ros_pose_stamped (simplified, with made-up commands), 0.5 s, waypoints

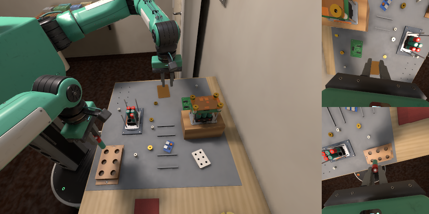R 411 -102 165, 1 0 -100, 17 -98 0, 17. L 586 203 169, -1 0 -100, -97 -26 1, 23. Base. Camera 707 -287 592, -21 63 -75, 97 24 -7
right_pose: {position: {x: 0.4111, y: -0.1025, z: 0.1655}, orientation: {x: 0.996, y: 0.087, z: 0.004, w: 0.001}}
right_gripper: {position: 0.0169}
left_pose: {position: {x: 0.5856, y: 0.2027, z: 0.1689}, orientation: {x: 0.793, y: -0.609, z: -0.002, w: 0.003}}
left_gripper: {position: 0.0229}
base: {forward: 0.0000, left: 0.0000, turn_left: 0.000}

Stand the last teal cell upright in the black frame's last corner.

right_pose: {position: {x: 0.4211, y: 0.0054, z: 0.1907}, orientation: {x: 0.935, y: 0.356, z: 0.001, w: 0.004}}
right_gripper: {position: 0.0000}
left_pose: {position: {x: 0.5854, y: 0.2030, z: 0.1688}, orientation: {x: 0.793, y: -0.609, z: -0.001, w: 0.003}}
